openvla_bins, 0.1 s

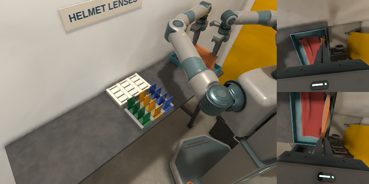R 531 -267 1167, 3 63 78, 77 -51 38, 8. L 421 -367 1253, 2 63 78, 78 -50 38, 2. Base. Camera 829, 1 -65 -76

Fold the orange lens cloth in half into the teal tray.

126 130 128 128 128 128 9 126 130 128 130 129 127 4 128 128 128
